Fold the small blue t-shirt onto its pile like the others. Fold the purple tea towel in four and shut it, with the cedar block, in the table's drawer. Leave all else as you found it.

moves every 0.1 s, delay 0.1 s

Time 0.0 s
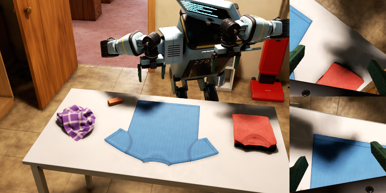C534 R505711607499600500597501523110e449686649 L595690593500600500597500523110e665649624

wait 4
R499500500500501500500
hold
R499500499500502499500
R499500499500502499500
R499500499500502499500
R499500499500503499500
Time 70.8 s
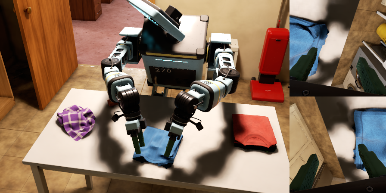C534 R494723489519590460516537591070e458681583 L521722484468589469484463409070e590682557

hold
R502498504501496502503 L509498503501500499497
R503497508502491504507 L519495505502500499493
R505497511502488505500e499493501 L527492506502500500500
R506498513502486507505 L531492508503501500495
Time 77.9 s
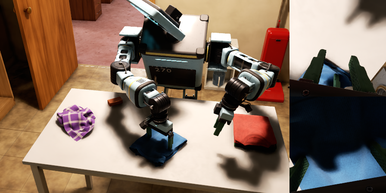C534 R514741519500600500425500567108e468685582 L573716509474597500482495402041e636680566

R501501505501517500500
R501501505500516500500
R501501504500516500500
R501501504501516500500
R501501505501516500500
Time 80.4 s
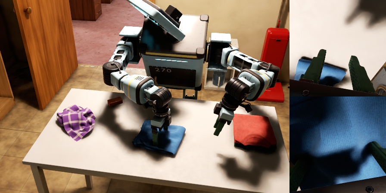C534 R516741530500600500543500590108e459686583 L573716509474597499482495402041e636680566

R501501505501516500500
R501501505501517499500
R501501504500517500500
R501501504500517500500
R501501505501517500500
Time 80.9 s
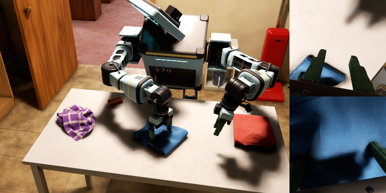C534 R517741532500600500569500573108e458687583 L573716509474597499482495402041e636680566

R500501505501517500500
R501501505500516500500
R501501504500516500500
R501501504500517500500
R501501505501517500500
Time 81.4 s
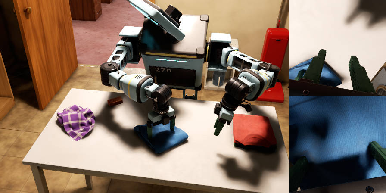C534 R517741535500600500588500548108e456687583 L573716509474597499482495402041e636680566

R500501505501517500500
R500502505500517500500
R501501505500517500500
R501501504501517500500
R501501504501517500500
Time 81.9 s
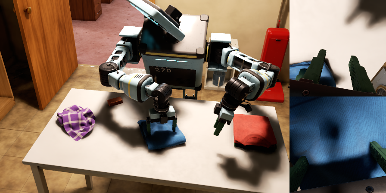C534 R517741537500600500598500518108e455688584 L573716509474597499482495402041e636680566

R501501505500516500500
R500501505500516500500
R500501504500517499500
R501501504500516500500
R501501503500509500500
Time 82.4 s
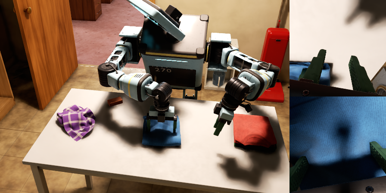C534 R518741540501600500599499488108e454688584 L573716509474597499482495402041e636680566

hold
hold
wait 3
R499487498501496500493 L494503501502500500503
R498474497500491500490 L488507502503500499504
R496473495500487499500 L483508503504500499500
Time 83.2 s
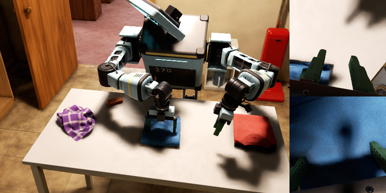C534 R518739540500600500599500485103e454688584 L572716509474596500482496402042e636680565

R495480494500484498492 L482507504504500499500
R494488494499482497500e496493501 L484506503503500500500
R493493494499482496493 L485505503503500500500
R491496494499483496500 L487504503
R490496494499482496493 L487504503502500499500
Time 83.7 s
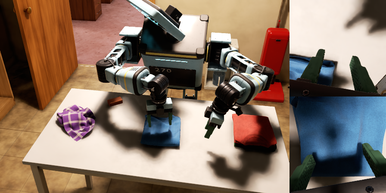C534 R515730537504600500599496515083e452683585 L563720511475597507482502402045e628682562

R490497494500482496500 L488504503502500499500
R490498494500483496494 L489503504502500500500
R490498494499483496500 L489503503502500500500e491497497
R490498494499482496493 L488503503503500500500
R489499494499482496500 L488503504
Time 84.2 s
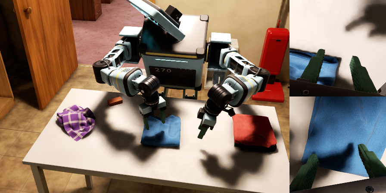C534 R510728534512599503588488547070e448685586 L556722512476596511482506402045e623682560

R490500494499482496495 L487504504502500499500
R491500493499482496500 L486504503502500499500
R492500493499483495497 L484504504502500500500
R492501492498483495500e499500500 L483504504502500500500
R492502491497483495496 L481504504502500499500
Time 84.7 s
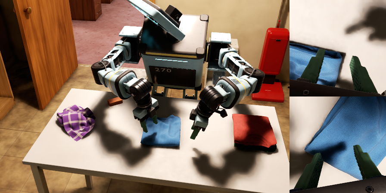C534 R504728530519598507566482573055e446687586 L549724514476596515482511402045e617683559

R492502490497483495500 L480505504502500499500
R492503490497482495497 L479505505502500500500
R494504491497482495500 L480506505502500500500
R495506492497483495500 L481508505502500500500
R497509493498485496500 L481512504502500500500
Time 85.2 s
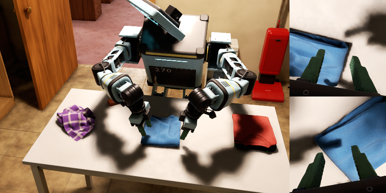C534 R500729525526596510536481592048e448689586 L538727517477596519483515403045e608684557

R500512495498488497500 L482516504e485504498
R502516497499493498500 L487520503501500500500
R501518499499498499497 L492521502
R501512499 L496515501
R500504500500500500500
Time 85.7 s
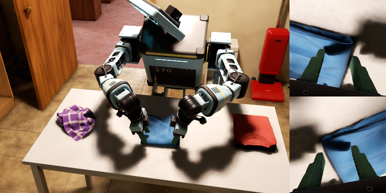C534 R500737523529595512517482597045e450693585 L530736519478595521483517403045e601688556

hold
hold
hold
hold
R500503500 L500503501
R501506500500500501500 L500506501
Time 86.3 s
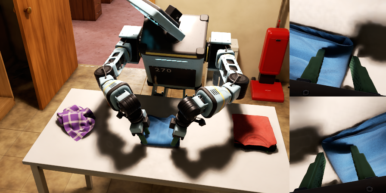C534 R500738523529595512517482597045e450694585 L530737519477595521483517403045e601689556

R501508501 L500508501
R501507501 L500508501
R500504500 L500505501500499500500
hold
R500500500
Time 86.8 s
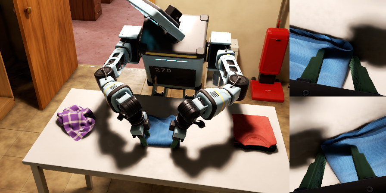C534 R500741523528595512517482597045e450695585 L530741520477595521483517403045e602691556

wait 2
R500501500 L500501500
R500502500 L500502500
R501503500 L499503500
R501504500 L499503500
R501504501 L499504501
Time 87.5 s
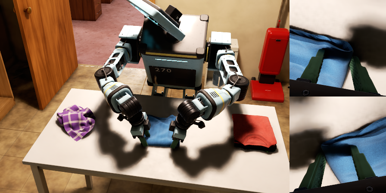C534 R501742523528595512517482597045e450696585 L529741519477595521483517403045e602691556

R501504501 L499504501
L500504501
R501504500500500500496 L500503501500500500495
R501504501500500500493 L500503501
R501503503500500500490 L500503502500500499492
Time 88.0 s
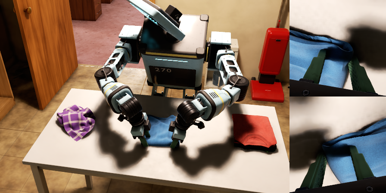C534 R501743523528595512518483597038e450696585 L529742520477595521483517403040e602692557

R501503503500500500496 L500503502
R501503502 L500503502500500500497
R501503503501500500495 L500503503
R501503504501500500490 L501503503500500500492
R501503503 L501503503
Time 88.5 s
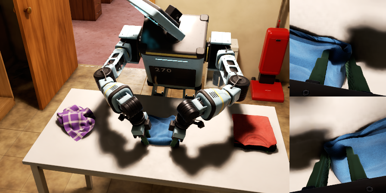C534 R501742525528595512518482597025e449697586 L529742521477595521483517403024e603692557

R501504502500500500496 L501504502500500500497
R501503503500500500494 L501504503
R500504503500500500490 L501504503500500500492
R500504503 L501503503
R500504503500500500496 L501504503500500499497
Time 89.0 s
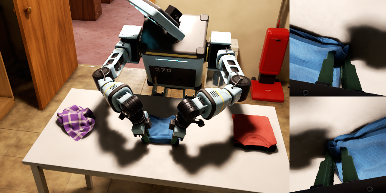C534 R502742526529595512518483597014e447697586 L529742523477595521484517403013e604692557

R501504503 L501504503500501499496
R501503503501500501494 L501503503500501500494
R500503504 L501504504
R501504504500499500495 L502504503
R501503503500499500495 L502503503
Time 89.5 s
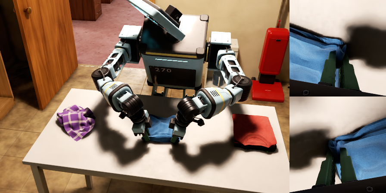C534 R502742528528595512518483597010e446697587 L529742524477595520483517403008e605692557

R500503503501500500495 L501504503
R500503503 L501504503
R500503502
R500504501
hold
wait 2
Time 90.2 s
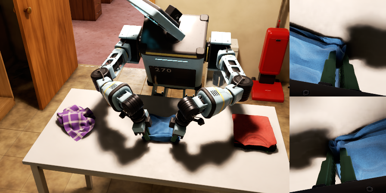C534 R502742529529595512517483597009e445698587 L530742525477595520483517403008e606692557

hold
R500496502499500501500 L501497501500500499500
R500488503498500501500 L501488501499500499500
R500479504497500501500 L501480503497500500500
R501473506497499501500 L502474505496500501500
R501472508496499501500 L502473507497500501500
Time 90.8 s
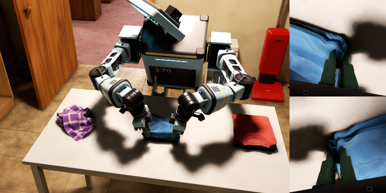C534 R502736530527596508518486597009e443696588 L530736526477596518483514402008e607690557

R501472509496500501500 L502473508497500500500
R501474511496500500500 L502474510496500500500e509483502
R502474512496500500500 L502474512496500500500
R503475514496500501500e490485505 L503475513496500501500
R503475515496500501500 L503475514496500501500
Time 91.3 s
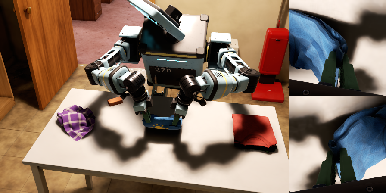C534 R503721536526596501518494598009e438690590 L531721531476597511483507402008e612682558

R503475515496500501500 L503475515496500500500
R503476516497500501500 L503476516496500500500
R503476516496500501500 L503477517496500501500
R503476516496499501500 L503477516496500501500e507485504
R503476516496499501500 L503476516496500501500e507482505
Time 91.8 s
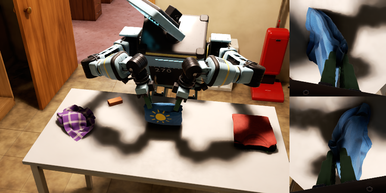C534 R505708544524597493518503598009e434682592 L533708540475597503483498401008e617676559

R503476516496500501500 L503476516496501501500e507485505
R502477515496500501500 L503476514496501500500
R502474513495500501500 L502474512495500500500
R502473511496500500500 L501474510496500501500
R502473508497500500500 L501473508496500501500
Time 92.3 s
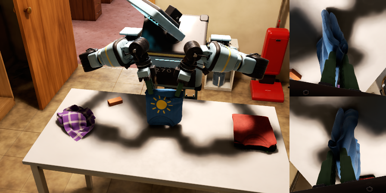C534 R506694552523596485517511598009e432675595 L534694548474596495483490402008e620667562

R502472504496499501500 L501472504496500500500
R500472502496500501500 L500472502497500500500
R500476500497500500500e503484503 L500476499497500501500
R500483498498500500500e501483505 L499483498
R500491498e501489503 L500491498499500500500
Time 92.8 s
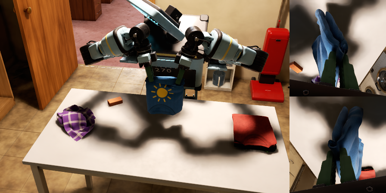C534 R507680554522595480517517597009e434667596 L534680549472595489483484403008e618660564

Re500494502
hold
hold
hold
hold
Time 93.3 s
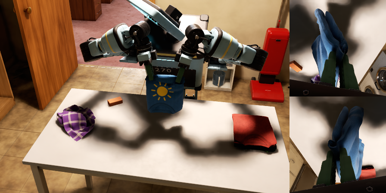C534 R507678553522595479517517597009e434663597 L534678549472595489483484403008e618659564

hold
hold
hold
hold
hold
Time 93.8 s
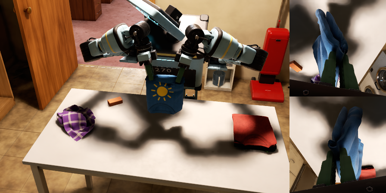C534 R507678553522595479517517597009e434663597 L534678549472595489483484403008e618659564

hold
hold
B499502500
B499505500
B498508500
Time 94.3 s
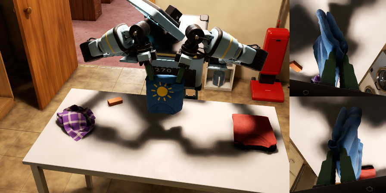C534 R507679553522595479517517597009e434663597 L534678549473595489483484403008e618659564

B497511501
B496514501
B496517500
B495520500
B494523501
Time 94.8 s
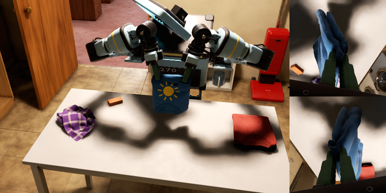C534 R515678554522595479517517597009e441663597 L542678549472595489483484403008e625659565

B494525501
B493527501
B493530501
B492532501
B492533501
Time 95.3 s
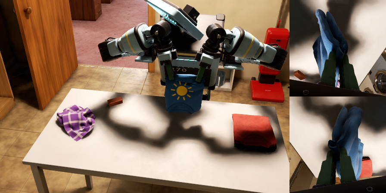C534 R530678554522595479517517597009e456663597 L558678550473595489483484403008e640659566

B491535501
B491537501
B490538501
B490538501
B490538501
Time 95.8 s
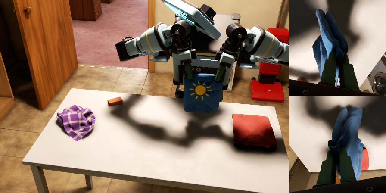C534 R552679555522595479516517597009e477663598 L579678551473595488484484403008e661659567

B491538501
B490539501
B490539501
B490539502
B491538502
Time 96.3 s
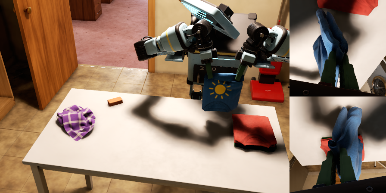C534 R574678556523595479516517597009e499663599 L601678552473595488484484403008e683659569

B491536501
B491535501
B491534501
B492532501
L500500500 B493530501
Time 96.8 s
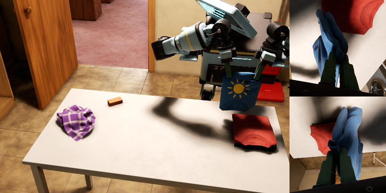C534 R595678558523595480516517597009e520663600 L622678554473595488485484403008e704659571

B493528501
B493526500
B494523500
B495520501
B496517501
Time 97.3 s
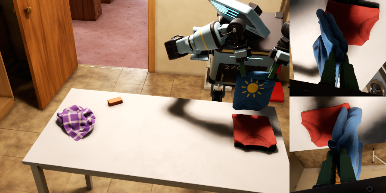C534 R610678559523595480515517597009e535663601 L637678555473595488485483403008e719659572

B497515500
B497512500
B498509500
B498505501
hold
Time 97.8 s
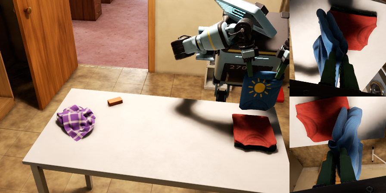C534 R617678559523595480515517597009e543663601 L644678555473595488485483403008e727659572

hold
hold
hold
hold
hold
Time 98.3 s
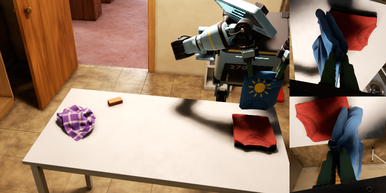C534 R617678559523595480515517597009e543663601 L644678555473595488485484403008e728659573

hold
hold
hold
hold
hold
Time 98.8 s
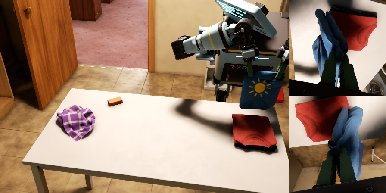C534 R617678559523595480515517597009e543663601 L644678555473595488485484403008e728659573

hold
hold
R500500499 L500500499
R498500495499500500500 L498500495499500500500
R495500490 L496500489
R493500484498500500500 L494500484498500501500
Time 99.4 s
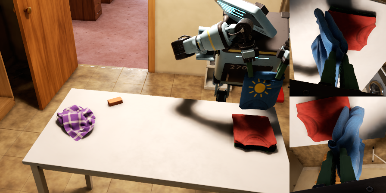C534 R616678557523595479515518597009e543663601 L644678554473595488485483403008e727659573

R492500481497500501500 L492500480497500501500
R492500480497501501500 L492500479497501500500
R493499480497501500500 L493500479497501500500
R493500479497500500500 L493500479497500501500
R493500479497500501500 L493500479497500501500
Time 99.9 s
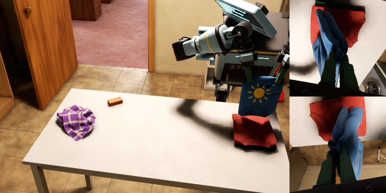C534 R612678547522594475516522596009e544664600 L640678543472595484484479404008e722659571

R493500479 L494499479497500501500
R493499479497501500500 L494499479497500501500e490497499
R494500479497501500500 L494500479497500501500e492497500
R494500480497500500500 L494500479497501501500
R494500480497500501500 L495500479497501500500
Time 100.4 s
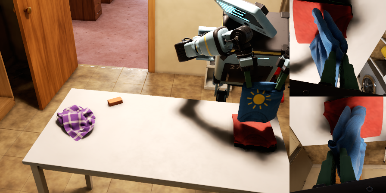C534 R609679535521593471516526595009e547665598 L636678531470593480484474405008e717659570

R494500479497501501500e506495499 L495500479497500500500
R495500478497501500500e507496498 L494500479497500501500
R495500478497500500500 L495500478496500501500
R495502476496500501500 L495501476496500501500
R495503475496500501500 L495503474497500501500
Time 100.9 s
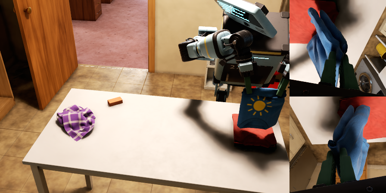C534 R606679524521592466516531594009e552664597 L634679519469592475483469406008e711660570

R495504475497500501500 L495504475497500501500
R496505477497500500500 L496505477496500500500
R497506480496501500500 L497506480496499500500
R498507485496501501500 L497507485496499501500
R498512491497500501500 L499511491497500501500
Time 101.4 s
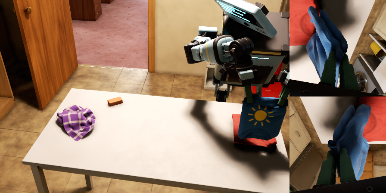C534 R604682511520590461516536592009e558665594 L631682507469590470484464408008e703661569

R499515494498500500500 L500515494498500500500
R499515497498500500500 L500515496498500500500e507506498
R499513499 L500513499e507505498
R500507500 L500507500499500501500e506503499
hold
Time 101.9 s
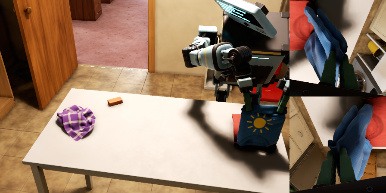C534 R603689509519589458516539591009e556669593 L631689505468589467484461409008e705665568

hold
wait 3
R500500500
hold
hold
R500504504498500501500 L501503504498500500500
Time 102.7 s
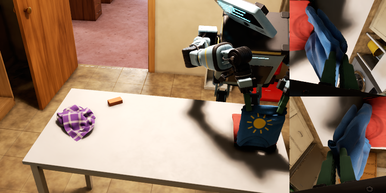C534 R604689509519589458516539591009e556670593 L631689505468589467484461409008e706665568

R501508508496500501500 L502507509497500500500
R501511512495501501500e479507507 L503511513496500500500
R502512515495501501500e478505509 L503513515495500501500
R502513517495500501500e478509509 L503514517494500501500
R503513518494500501500 L503513518494500501500
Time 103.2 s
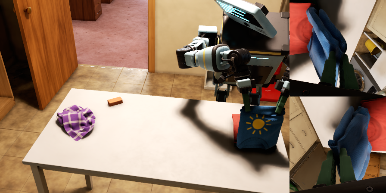C534 R604693514518586452516545588008e547673596 L632693510467586462484455412008e714668567

R503512518494500501500 L503513518494500501500
R503514517495500502500 L504514517495500501500
R503513517495500502500 L504513517495500501500
R503513517494500501500 L503513517495500501500
R503513517494500501500 L503514517494500501500
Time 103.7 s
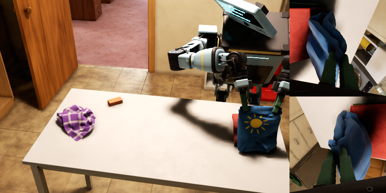C534 R606701524516581443515555582008e538678600 L634700520466581453485445417008e725672568

R503514517495500501500 L503514517494500501500
R503514516494500501500 L504513517494500501500
R503514516494500502500 L504513517494500501500
R503514516494500502500 L503514516494500501500e510504502
R503514516494500502500e492504506 L503514516494500501500
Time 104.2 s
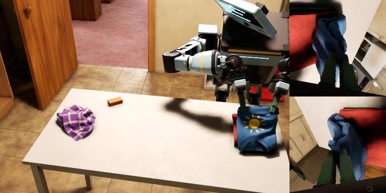C534 R608708533515574434514564576008e532683604 L635708529464574444487436424008e731676569

R502515516494500501500e493505506 L503514516494500501500
R502515515494500501500 L503515516494500501500
R502517515494500501500 L503516515494500501500
R503516514494500502500 L503516514494500501500
R503516514494500502500 L503516514494500500500
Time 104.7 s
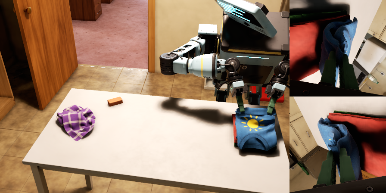C534 R609716542514566426512573568008e528687607 L637716538462567436488428432008e735679569

R502517514495500502500 L503517514494500500500
R501517514494501501500 L503516514494500501500
R502516513494501501500 L503516513494500501500
R502513510494500502500 L502513511495500501500
R501510507496500501500 L501510508496500501500
